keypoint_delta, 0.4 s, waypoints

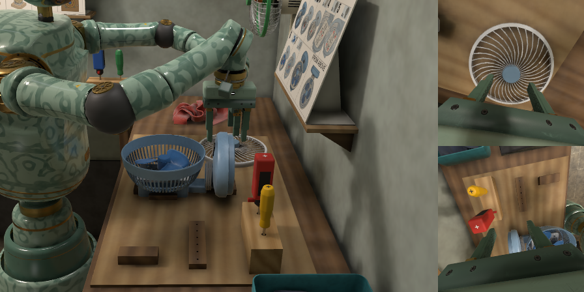R 33 415 933, -1 100 -1, -99 -1 -10, 66. L 72 601 1419, -1 100 -1, -19 1 98, 72. Base. Camera 700, 2 43 90, 100 -4 0

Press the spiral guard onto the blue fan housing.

R499499499500501501501501501 L503506506501501498501500498 B500500500
